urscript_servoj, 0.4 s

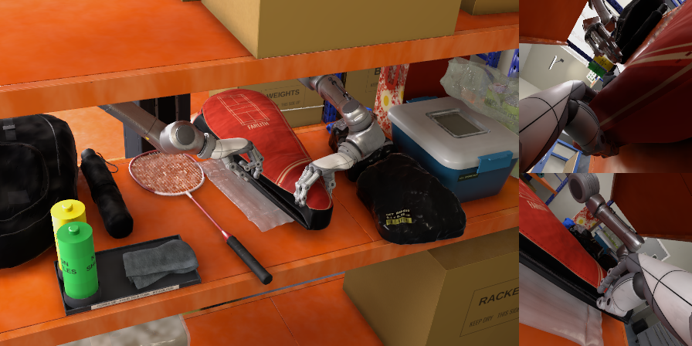R joints 91 84 -119 117 41 17 28, 616 -244 113, 35 33 -88, 29 85 43, 6, tips 17 39 134, 26 62 136, 7 62 135, -11 44 72. L joints 79 5 -36 30 105 -70 -88, 760 -156 64, 13 -44 -89, 32 87 -38, 62, tips 12 -8 135, 25 -87 136, 7 -87 137, -11 -98 131. Torso joints 689. Base. Camera 1612 -1269 1064, -57 61 -55, 70 71 5
servoj([1.5866, 1.4706, -2.0736, 2.0410, 0.7165, 0.2881, 0.4902]) # right
rq_move(240) # right
set_thumb([0.017, 0.039, 0.134]) # right
set_index([0.026, 0.062, 0.136]) # right
set_middle([0.007, 0.062, 0.135]) # right
set_ring([-0.011, 0.044, 0.072]) # right
servoj([1.3824, 0.0867, -0.6225, 0.5289, 1.8407, -1.2260, -1.5386]) # left
rq_move(101) # left
set_thumb([0.012, -0.008, 0.135]) # left
set_index([0.025, -0.087, 0.136]) # left
set_middle([0.007, -0.087, 0.137]) # left
set_ring([-0.011, -0.098, 0.131]) # left
set_torso([0.689])
set_base([0.000, 0.000, 0.0000])

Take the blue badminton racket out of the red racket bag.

servoj([1.5847, 1.4700, -2.0727, 2.0402, 0.7172, 0.2885, 0.4889]) # right
rq_move(239) # right
set_middle([0.007, 0.061, 0.135]) # right
set_ring([-0.011, 0.043, 0.071]) # right
servoj([1.3893, 0.1208, -0.7848, 0.6565, 1.8171, -1.1684, -1.4199]) # left
rq_move(0) # left
set_thumb([0.007, 0.024, 0.125]) # left
set_index([0.025, -0.127, 0.127]) # left
set_middle([0.006, -0.123, 0.130]) # left
set_ring([-0.011, -0.121, 0.126]) # left
set_base([0.000, 0.000, -0.0002])
